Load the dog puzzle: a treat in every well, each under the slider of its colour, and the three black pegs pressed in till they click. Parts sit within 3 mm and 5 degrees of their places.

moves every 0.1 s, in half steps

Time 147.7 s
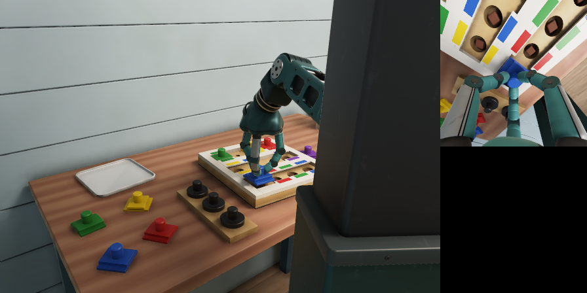C522 R522582425499600500563501423017t500483651i514508652m486508651e553530349

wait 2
R503502500
R504504501500500497500
R502506501
R500508500500500500500
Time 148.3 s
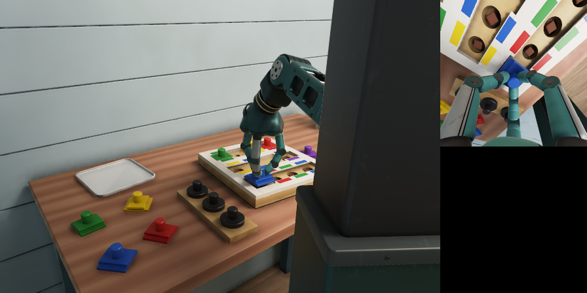C522 R522583425500600500563500423017t500483651i514508652m486508651e553530349

R500510500
R500510500
R500510500
R500510500
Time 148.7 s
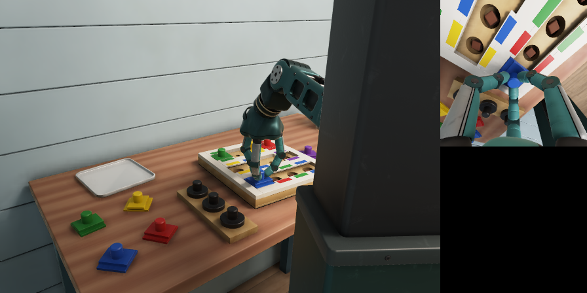C522 R522585425500600500563500423017t500483651i514508652m486508651e553530349

R500508500
R500504500
Ri487491493
Ri488491493
Ri488491493m511494495
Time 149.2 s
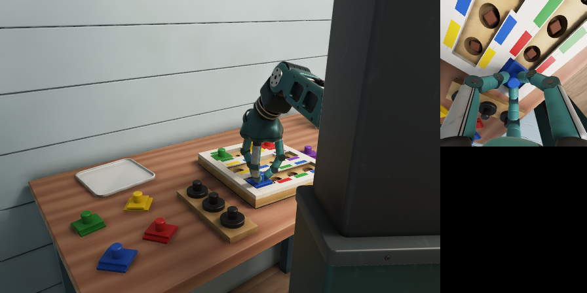C522 R522586425500600500563500423017t500483651i514508652m486508651e553530349

R504500501t500509496i488492493m510494495
R516500509t500508496i489492493m509494495
R531500518i489492493
R549500529i489492494
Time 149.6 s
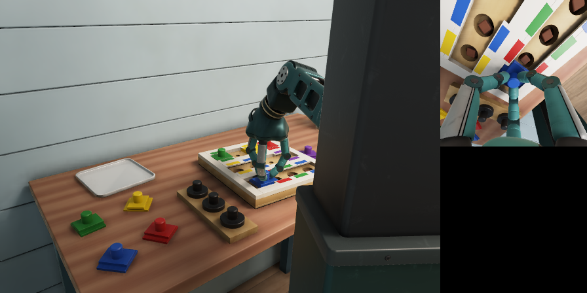C522 R527586428500600500563500423017t500483651i514508651m485508651e551530349

R561500535i489492494
R564500538t500509496i488492493m510494495
R564500538i488492493
R564500538i488492493
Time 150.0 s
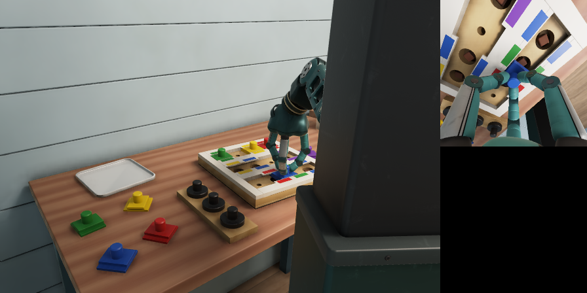C522 R541586436500600500563500423017t500483651i514508651m485508651e547531356

R564500538i489492494
R564498538i489492494
R559498534i489492494
R549500529i489492493
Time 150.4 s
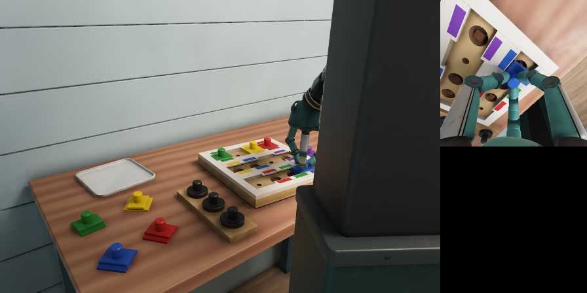C522 R554586444500600500563500423017t500483651i514508652m485508651e547532366

R533500519i489492493
R516500509i489492493
Ri489492494
Ri488491494
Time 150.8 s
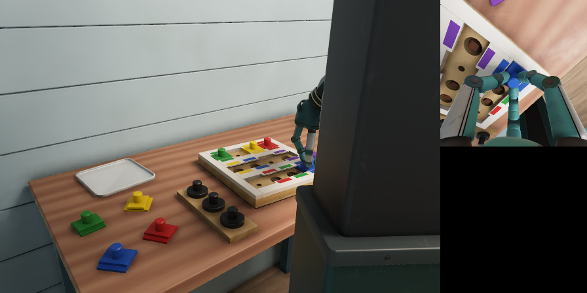C522 R557586446500600500563500423017t500483651i514508651m485508651e549532369

Ri488491494
Rt500506498i492494496m507496497
R500498500t500501500i498499499m502499500
R500492500t500499500i501500500m499500500
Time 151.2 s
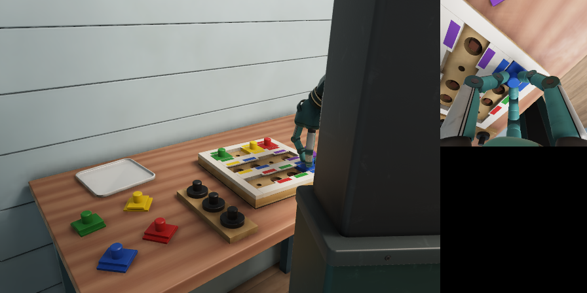C522 R557586446500600500563500423019t500482652i515509652m485509652e549532369

R500474500t500499499i501501499
R491458496500498500500t500498499i501501499m498501499
R460456483500492500500t500497500i503502500m498501500
R430468470500486500500t500491501i509505501m492505501
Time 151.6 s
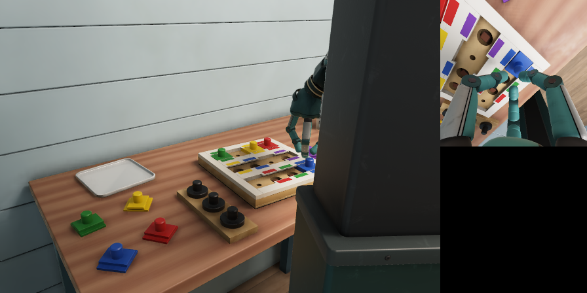C522 R552578443500600500566500425024t500479652i517510652m483510652e548532368

R410484463500480500500t500490501i509505501m491505501
R404496461499478502500i507504500
R403502460499478502500i504502500
R403504460499476502500m498501500
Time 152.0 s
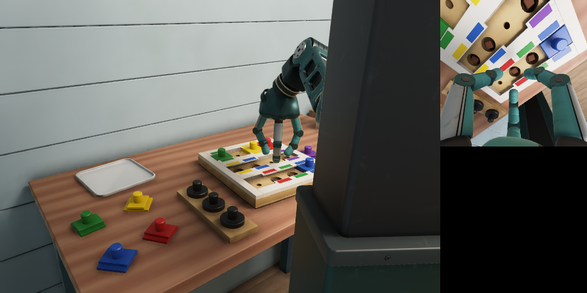C522 R531577435501600500578499437042t500470652i525515652m475515653e548532360

R404506461499476502500
R404506461500476503500
R404506461500474503500
R401504462500474500500
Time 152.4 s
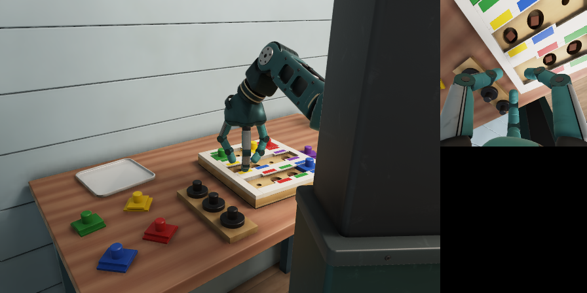C522 R510578426501600500588499453043t500470652i526515652m474515653e551532357

R401504462499474502500
R401504462500474503500
R404506461500474503500
R403504463499474502500
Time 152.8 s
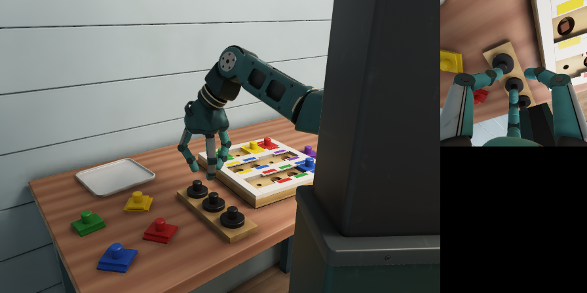C522 R489579417501600501596500471043t500470652i526515652m474515653e550532363

R403506460499474502500
R401504462499474502500
R403504463499474502500
R404504461499474502500
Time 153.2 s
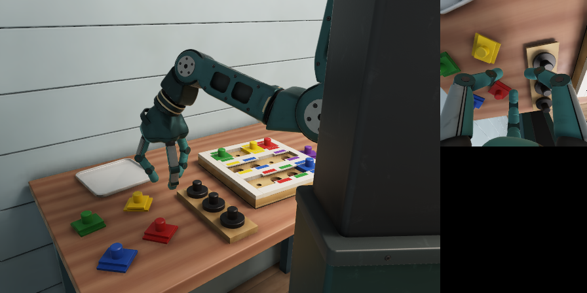C522 R468580409501600500600499491043t500470652i526515652m474515653e541532370

R404504461499476502500
R404504461499476502500
R404504461499476502500
R404506461499478502500
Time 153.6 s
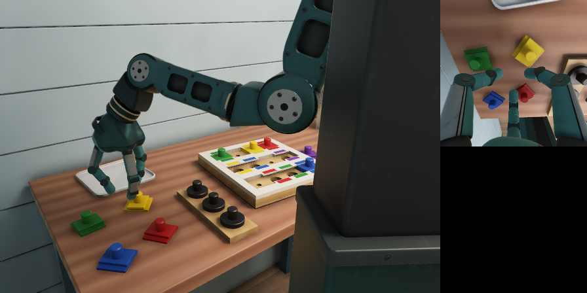C522 R447581400501600500600499509043t500470652i526515652m474515653e527529375

R406510462499480502500
R415516467500482503500
R441524476500486503500
R468526486499490502500
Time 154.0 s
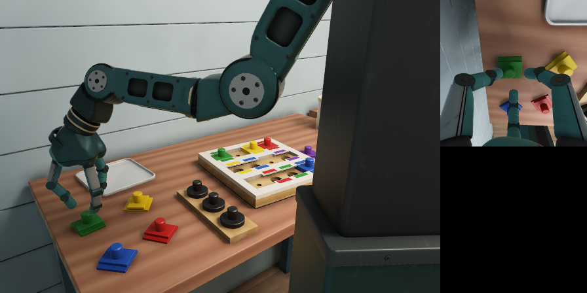C522 R431586393501600500598499521043t500470652i526515652m474515653e512523377

R488516496
R497504500
hold
hold
